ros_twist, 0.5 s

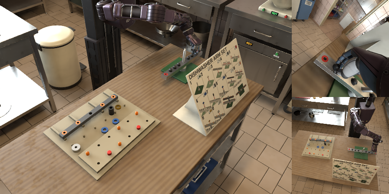R 536 59 66, 6 -9 -99, 99 -14 7, 8, tips 12 28 104, 20 51 105, 5 46 105, -9 36 47, -18 35 43. Base. Camera 938 -1228 913, -36 64 -68, 86 51 1

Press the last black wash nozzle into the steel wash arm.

twist: {linear: {x: 0.007, y: -0.002, z: 0.035}, angular: {x: 0.10, y: -0.02, z: 0.00}}
gripper: {position: 0.000}
thumb: {thumb_x: 0.000, thumb_y: 0.000, thumb_z: 0.000}
index: {index_x: 0.002, index_y: 0.009, index_z: 0.004}
middle: {middle_x: -0.002, middle_y: -0.007, middle_z: -0.005}
ring: {ring_x: 0.000, ring_y: 0.000, ring_z: 0.000}
little: {little_x: 0.000, little_y: 0.000, little_z: 0.000}
cmd_vel: {linear: {x: 0.000, y: 0.000}, angular: {z: 0.000}}
